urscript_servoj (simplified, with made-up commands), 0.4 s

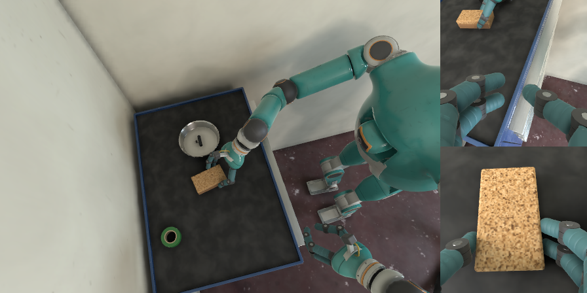R joints 84 23 -29 80 31 -89 124, 690 -27 23, 62 15 -77, 22 -98 -1, 58, tips 0 -42 145, 12 33 147, -12 33 146. L joints 48 81 4 111 -64 75 -124, 473 241 151, 33 -71 -62, -94 -31 -14, 17, tips 0 18 145, 12 -17 146, -12 -17 146. Torso joints 433. Camera 675 286 888, -2 -43 -90, -97 23 -8
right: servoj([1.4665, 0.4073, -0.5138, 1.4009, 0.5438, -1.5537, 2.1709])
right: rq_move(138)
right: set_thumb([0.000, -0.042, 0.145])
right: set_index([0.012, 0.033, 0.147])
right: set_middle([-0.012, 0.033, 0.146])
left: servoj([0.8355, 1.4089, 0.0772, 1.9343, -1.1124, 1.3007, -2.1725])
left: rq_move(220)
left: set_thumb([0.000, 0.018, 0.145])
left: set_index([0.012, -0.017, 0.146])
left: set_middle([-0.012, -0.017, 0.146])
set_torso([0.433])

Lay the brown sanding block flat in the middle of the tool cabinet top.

right: servoj([1.4727, 0.4094, -0.5050, 1.4039, 0.5527, -1.5670, 2.1714])
right: rq_move(98)
right: set_thumb([0.000, -0.051, 0.145])
right: set_index([0.012, 0.045, 0.147])
right: set_middle([-0.012, 0.047, 0.146])
left: servoj([0.8371, 1.4095, 0.0774, 1.9342, -1.1120, 1.3010, -2.1719])
left: rq_move(219)
left: set_index([0.012, -0.017, 0.147])
left: set_middle([-0.012, -0.017, 0.147])
